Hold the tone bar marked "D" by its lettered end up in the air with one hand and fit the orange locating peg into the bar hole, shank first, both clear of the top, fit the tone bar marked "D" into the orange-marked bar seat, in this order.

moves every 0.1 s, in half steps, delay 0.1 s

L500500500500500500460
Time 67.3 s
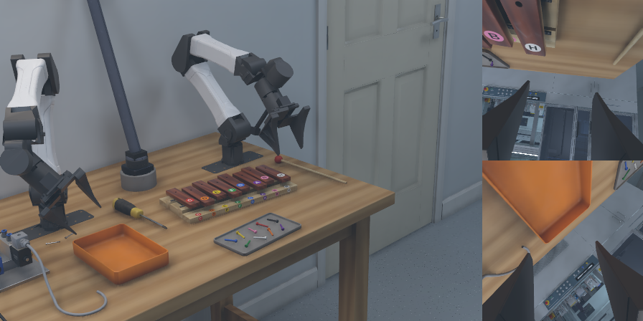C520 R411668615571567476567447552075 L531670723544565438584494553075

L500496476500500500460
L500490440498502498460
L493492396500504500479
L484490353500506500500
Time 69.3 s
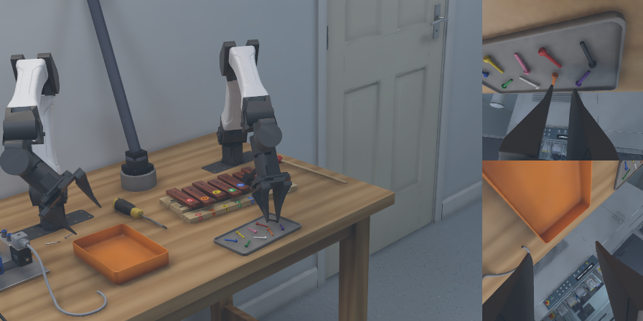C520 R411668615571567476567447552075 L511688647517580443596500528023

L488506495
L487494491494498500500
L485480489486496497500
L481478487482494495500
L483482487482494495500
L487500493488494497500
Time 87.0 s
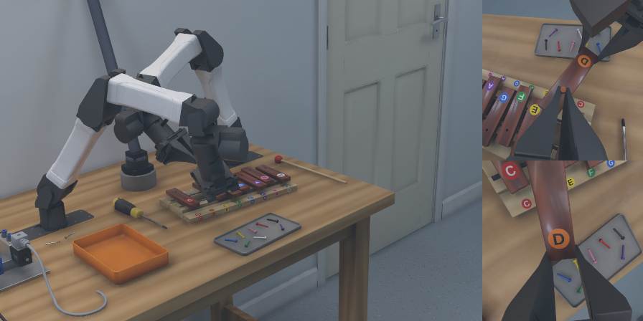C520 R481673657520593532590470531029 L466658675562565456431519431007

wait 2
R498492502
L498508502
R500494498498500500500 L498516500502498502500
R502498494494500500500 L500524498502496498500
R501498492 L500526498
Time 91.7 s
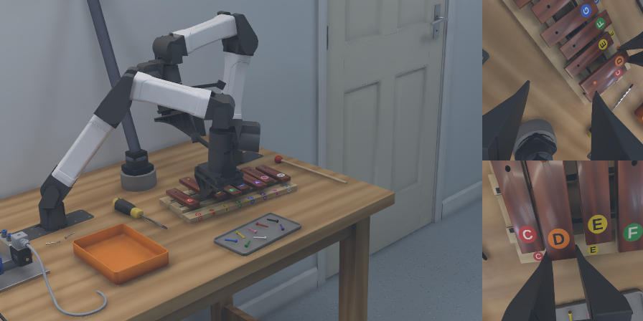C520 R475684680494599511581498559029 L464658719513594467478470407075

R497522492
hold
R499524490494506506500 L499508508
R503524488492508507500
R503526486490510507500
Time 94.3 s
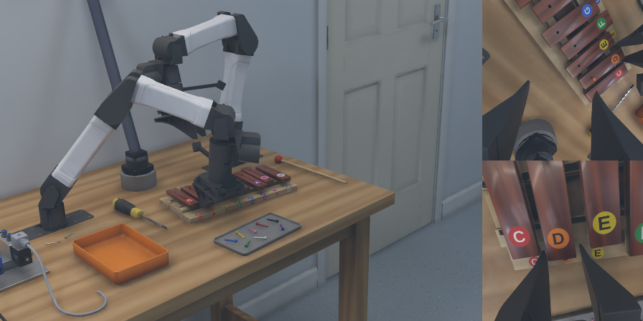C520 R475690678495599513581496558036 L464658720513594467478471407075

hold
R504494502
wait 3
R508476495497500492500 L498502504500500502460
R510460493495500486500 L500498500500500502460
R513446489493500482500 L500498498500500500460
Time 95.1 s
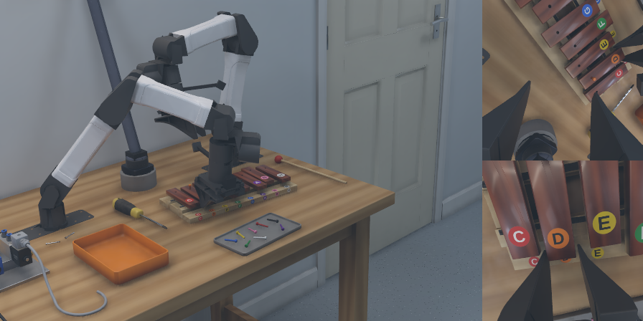C520 R475690679495599513581497558035 L464658720513594467478471407062

R513434485491500479500 L500498498500500500460
R513426481486498475500 L498506500502500500466
R508424475486498473500 L494516498506502500500
R504422466484494471500 L489530483506502502500
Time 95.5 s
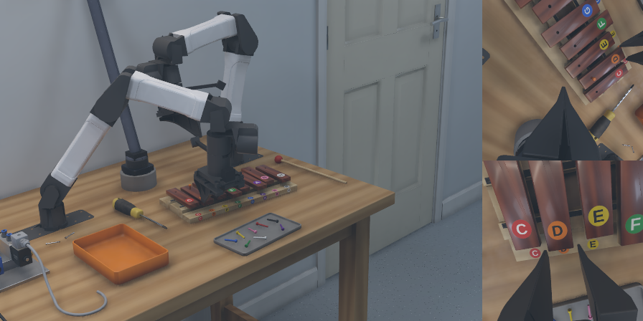C520 R476684677501599510581493558035 L464658719513594467478471407000

R497422456482490469500 L482544463508502503500
R488424441478482467500 L467556430509504507500
R479428421476474466500 L453564401507504512500
R469436402472466464500 L444574383507508514500
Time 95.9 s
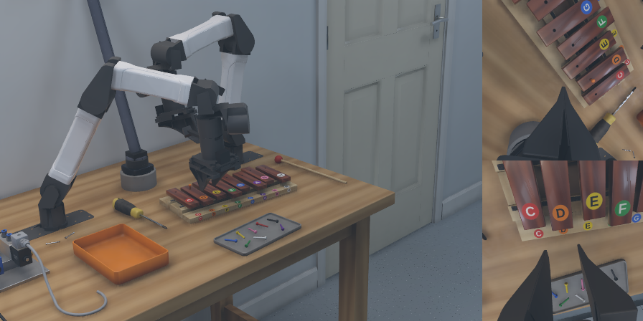C520 R476675674513599505578487561035 L464662715514595470480473406000

R460448388468456464500 L440578376505508516500
R456460383466450466500 L440568382503510518500
R456472387464446470500 L447556397501510518500
R466480404466450474500 L457538423
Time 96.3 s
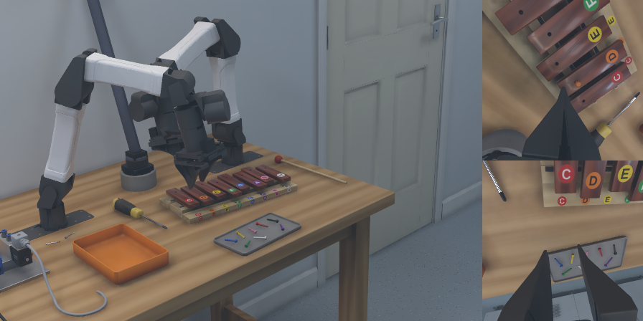C520 R469668660526597497566485573035 L459674701512596476481478404000

R477488425469458480500 L466522446
R491490449 L474510464
R500492468483478489500
hold
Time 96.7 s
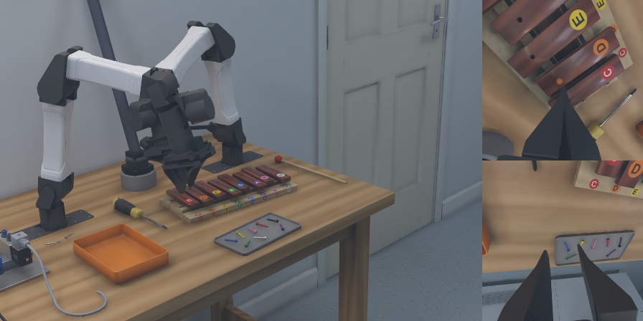C520 R464667651533594492552489585035 L456678694508597475479477405000

hold
L500506494496502500500
L510510501494502498500
L514514503492502497500
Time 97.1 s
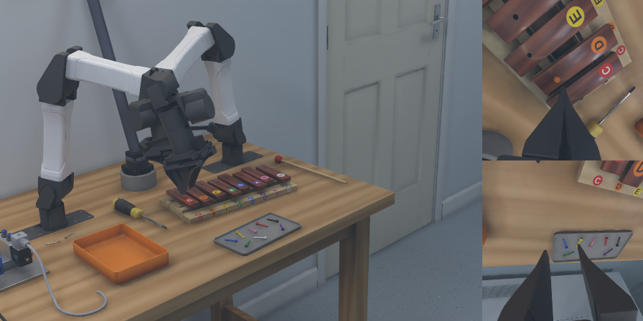C520 R465667650535593491548490587035 L455678694507597475479477405000

L518518507
hold
hold
hold
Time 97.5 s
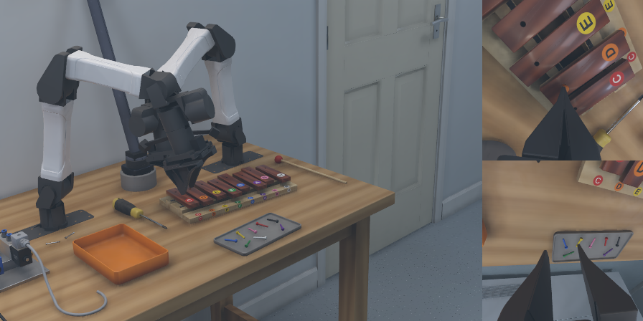C520 R465667650535593491548490587035 L457681696509597475478478405000

hold
L504510498498502498500
L504526502502500498500
L504532504504500498500
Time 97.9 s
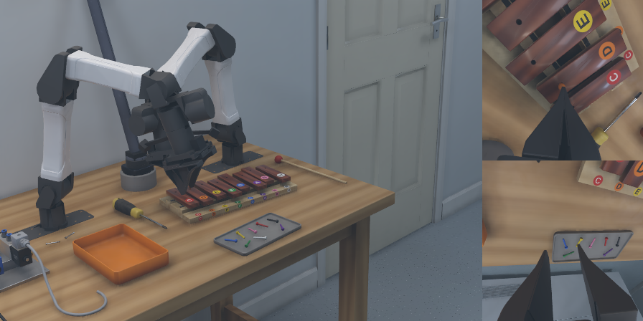C520 R465667650535593491548490587035 L457681695508596474479476405000

L504530504
L502526502
hold
hold
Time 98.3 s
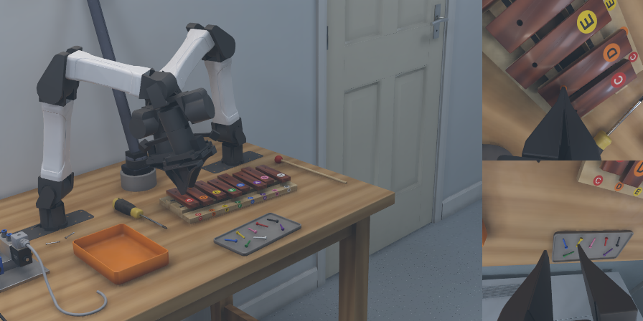C520 R465667650535593491548490587035 L457683695508596475479477405000

L500470498498498500530
L504426502494496504500
L526400522491490513500
L551382545481482521500
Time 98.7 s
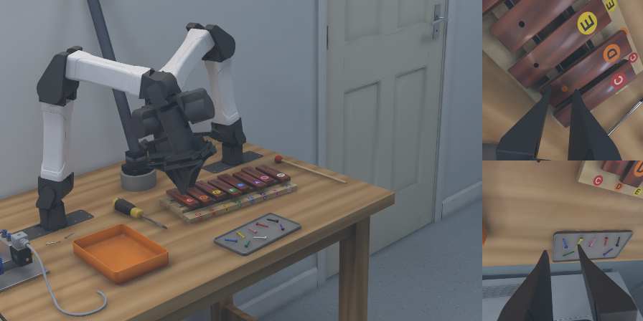C520 R465667650535593491548490587035 L457682695509596475478478405030

L576378561468472534500
L597390572463466541500
L608424583468464538500
L602450583476468532500
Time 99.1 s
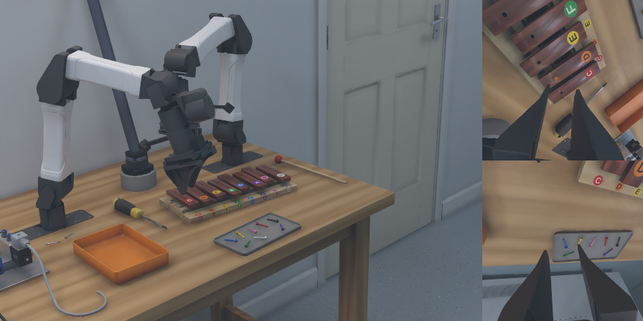C520 R465667650535593491548490587035 L466662701497590457494457410030

L581470571484474525500
L558484556491480519500
L533498538499488512500
hold
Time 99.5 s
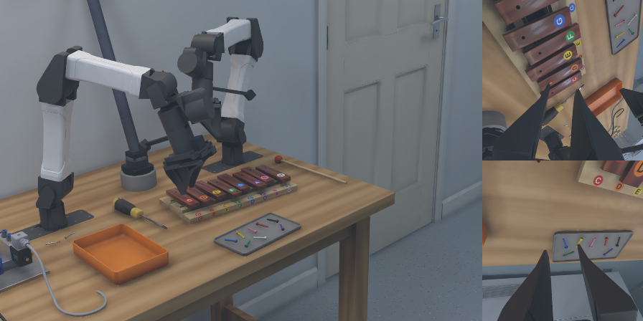C520 R465667650535593491548490587035 L479654710492583444511445417030

L505516516
hold
hold
hold
L503516512506498502500
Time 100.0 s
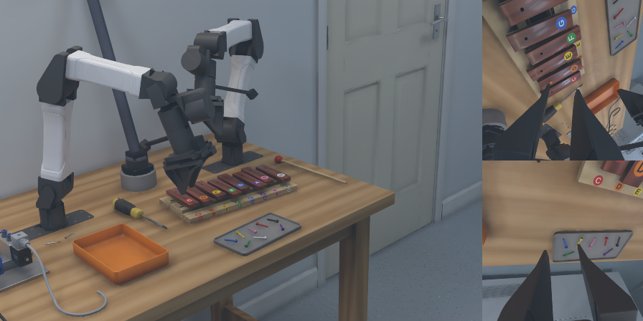C520 R465667650535593491548490587035 L480654711491582444513445417030

hold
hold
hold
hold
hold
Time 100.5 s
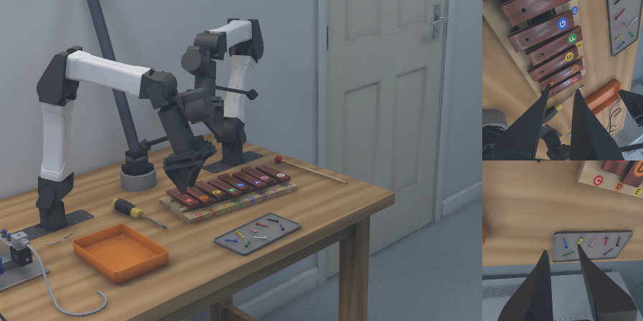C520 R465667649535593491548490587035 L480654711492583444513445417030

hold
hold
hold
hold
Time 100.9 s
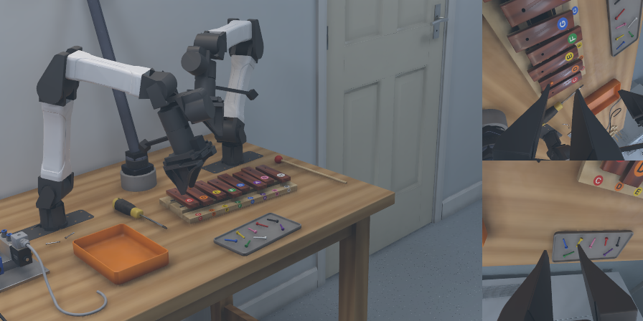C520 R465667649535593491548490587035 L480654711492583444513445417030

hold
hold
hold
hold
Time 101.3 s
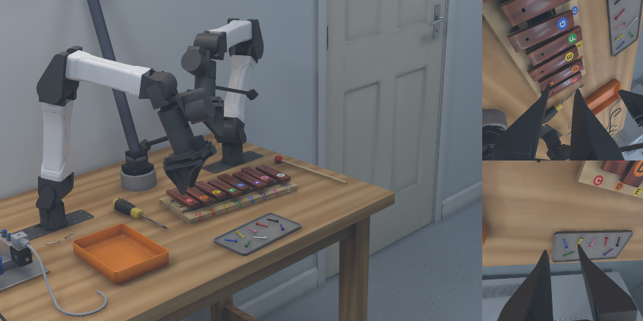C520 R465667649535593491548490587035 L480654711492583444513445417030

done
